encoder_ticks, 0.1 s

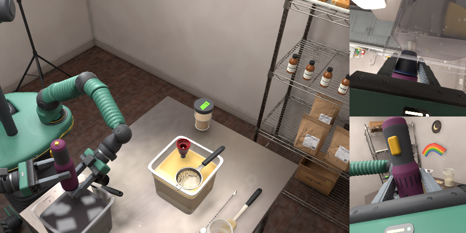R joints 20 22 18 101 98 71 -125, 593 1 1258, 40 92 5, 92 -40 0, 61. L joints 27 49 47 64 29 74 86, 593 1 1136, -4 -88 -47, 100 -5 0, 51. Torso joints 605. Base. Camera 1386 -259 2210, -52 50 -69, 69 72 1
2276,2300,2252,3196,3166,2857,622,61,2359,2608,2582,2778,2379,2896,3026,51,605,0,0,2048

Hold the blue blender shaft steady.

2276,2298,2253,3198,3169,2859,620,51,2360,2606,2582,2781,2379,2894,3025,41,605,0,0,2048
